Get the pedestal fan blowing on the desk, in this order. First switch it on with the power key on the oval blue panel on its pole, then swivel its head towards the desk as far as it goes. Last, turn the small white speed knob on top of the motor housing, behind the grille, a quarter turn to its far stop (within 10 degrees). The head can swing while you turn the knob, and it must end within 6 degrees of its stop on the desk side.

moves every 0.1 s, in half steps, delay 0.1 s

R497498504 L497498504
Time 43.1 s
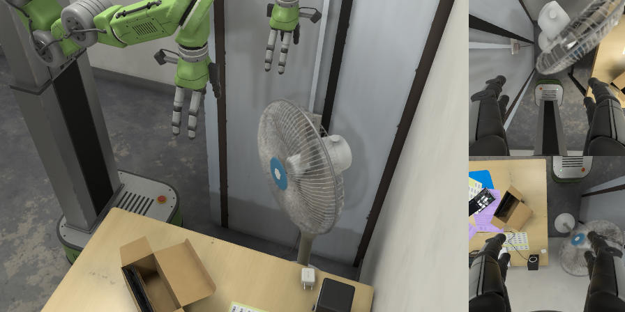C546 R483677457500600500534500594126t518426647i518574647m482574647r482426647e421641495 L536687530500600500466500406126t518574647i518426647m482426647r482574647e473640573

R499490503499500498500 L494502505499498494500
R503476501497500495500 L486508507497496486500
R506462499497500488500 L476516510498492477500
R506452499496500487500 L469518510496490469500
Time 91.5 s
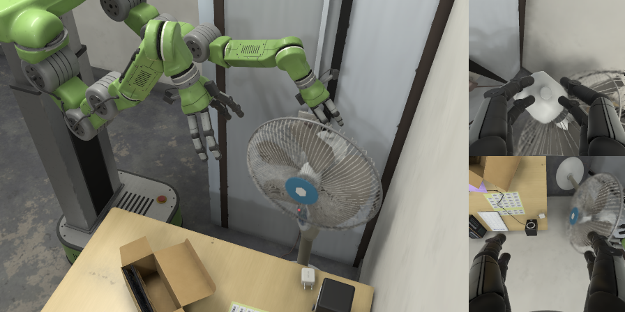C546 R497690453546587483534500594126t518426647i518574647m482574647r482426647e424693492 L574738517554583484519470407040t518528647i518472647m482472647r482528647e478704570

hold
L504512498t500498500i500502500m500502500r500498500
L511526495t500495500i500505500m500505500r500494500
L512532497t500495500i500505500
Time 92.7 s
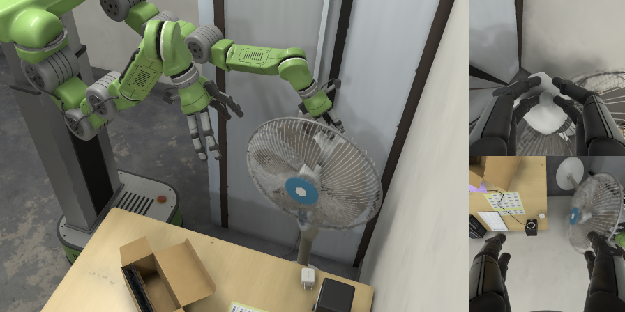C546 R497690453546587483534500594126t518426647i518574647m482574647r482426647e424693492 L577745516554582484519469407015t518515647i518484647m482482647r482520647e479704569

Lt500495500i500505500m500499500
Lt500495500i500505500r500499500
Lt500495500i500506500
Lt500496500i500506500
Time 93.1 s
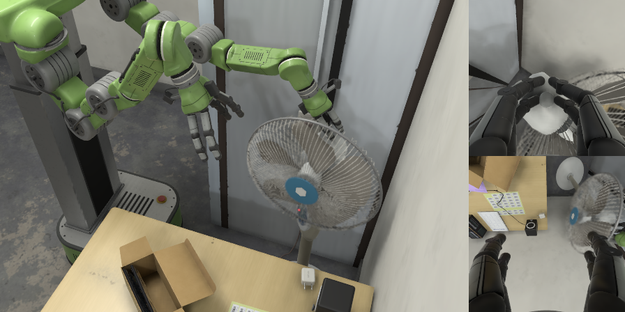C546 R497690453546587483534500594126t518426647i518574647m482574647r482426647e424693492 L577745516554582484519469407003t518508647i518490647m482482646r482520647e479704569

Lt500498499i500504498m500503499r500495499
Lt500490495i500515492m500515495r500483494
Lt500496497i500506496m500507498r500492497
Lt500498498i500503498m500504499r500495498
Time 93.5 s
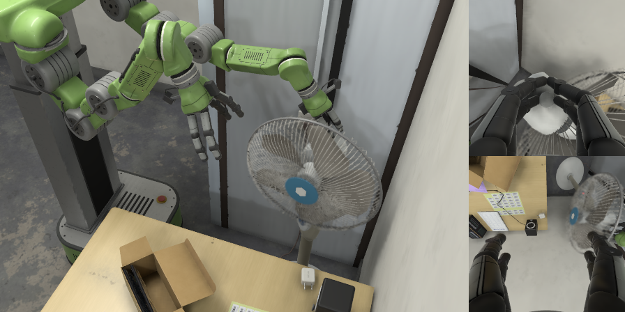C546 R497690453546587483534500594126t518426647i518574647m482574647r482426647e424693492 L577746516554582484519469407000t518506646i518494646m482483646r482519647e479704569

Lt500499499r500496499
L497500504502506499500t500498499
L496500502504514500500
L498500501506524499500
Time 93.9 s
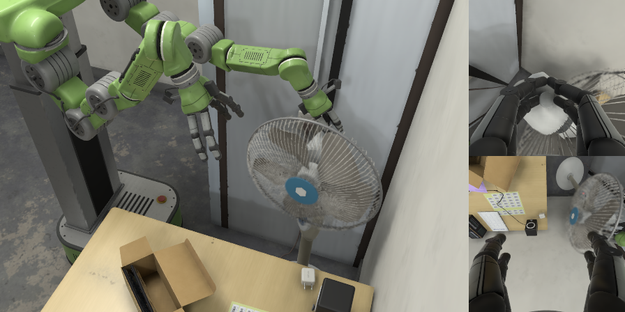C546 R497690453546587483534500594126t518426647i518574647m482574647r482426647e424693492 L577746516554582483517470406000t518506646i518493646m482484646r482519646e479704569

L500500500506532499500
L500500500507536496500
L500498500507536496500
L497498499507536496500
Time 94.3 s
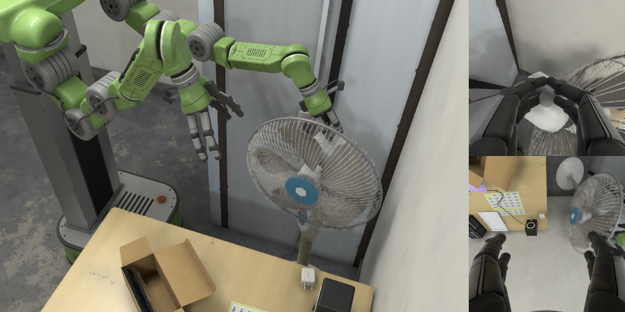C546 R497690453546587483534500594126t518426647i518574647m482574647r482426647e424693492 L577746515551583477497474403000t518506646i518493646m482483646r482519647e480704571

L497498499506536495500m500504499
L497498499507538492500
L497498499507538492500
L497498499509536491500
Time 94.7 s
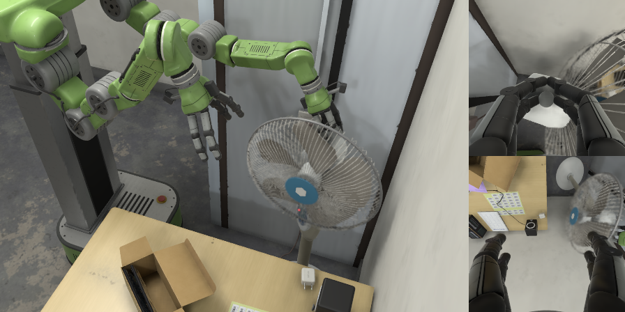C546 R497690453546587483534500594126t518426647i518574647m482574647r482426647e424693492 L577745514546583468471480406000t518506646i518493646m482482646r482519646e482704573

L497498499511534490500
L496496500512534488500
L495496498512532488500i500503499
L495496498514530487500t500498499
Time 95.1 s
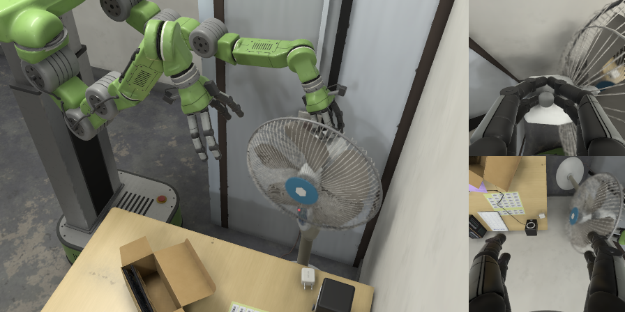C546 R497690453546587483534500594126t518426647i518574647m482574647r482426647e424693492 L577746513543582463447490416000t518506646i518493646m482482647r482519646e483703575

L495496498514528487500
L496496500513524489500
L496498500511518490500
L496498500506512495500
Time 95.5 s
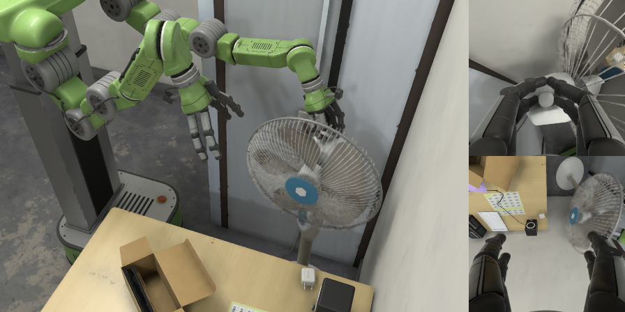C546 R497690453546587483534500594126t518426647i518574647m482574647r482426647e424693492 L576745512542582462431502428000t518506646i518493646m482480647r482519646e482703575

hold
hold
hold
hold
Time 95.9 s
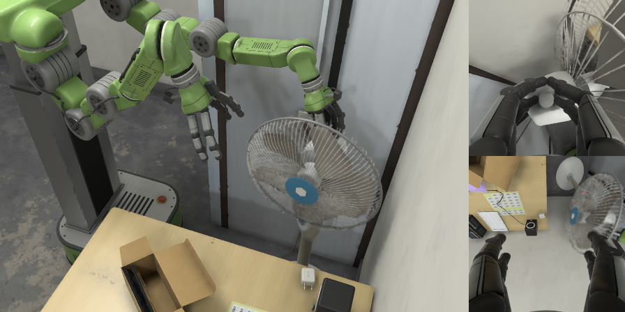C546 R497690453546587483534500594126t518426647i518574647m482574647r482426647e424693492 L576745512542582461427505432000t518506646i518493646m482480647r482519646e482702574

hold
hold
hold
hold
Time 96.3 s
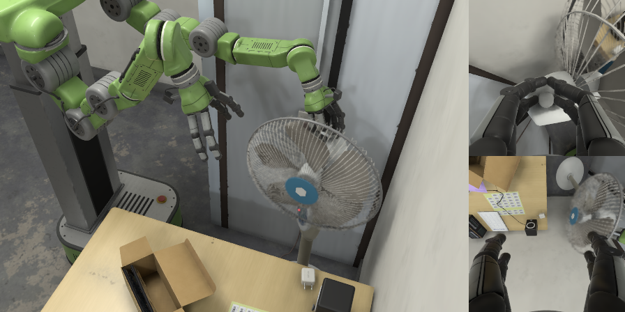C546 R497690453546587483534500594126t518426647i518574647m482574647r482426647e424693492 L576745512542582462427505432000t518506646i518493646m482479647r482519646e482702574

hold
hold
hold
hold
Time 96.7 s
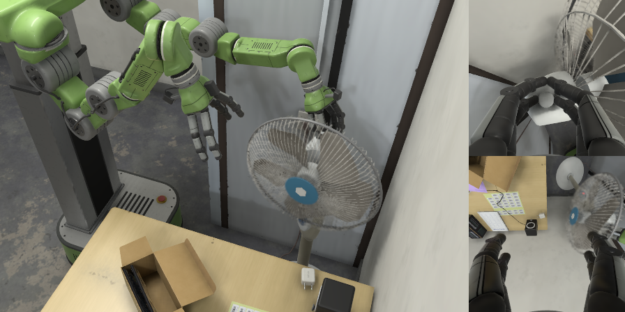C546 R497690453546587483534500594126t518426647i518574647m482574647r482426647e424693492 L576745512542582462427505432000t518506646i518493646m482479647r482519646e482702574

hold
hold
hold
hold
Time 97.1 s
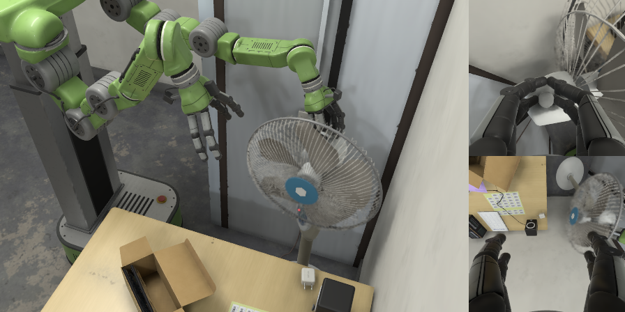C546 R497690453546587483534500594126t518426647i518574647m482574647r482426647e424693492 L576745512542582462427505432000t518506646i518493646m482479647r482519646e482702574

Lt500499500i500502499m500507498r500496499
Lt500507500i500494500m500502498r500500499
Lt500517501i500484501m500496499r500506500
Lt500520501i500480501m500493499r500509501
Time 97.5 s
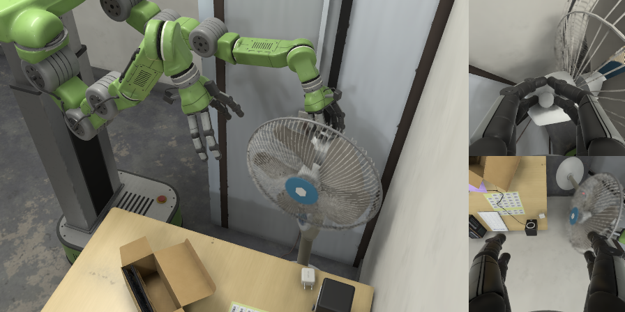C546 R497690453546587483534500594126t518426647i518574647m482574647r482426647e424693492 L576745512542582462427505432000t518508646i518492646m482479647r482519646e482702574

Lm500493499r500509501
Lt500507500i500491500m500495500r500509501
Lm500498500r500508501
Lr500507501
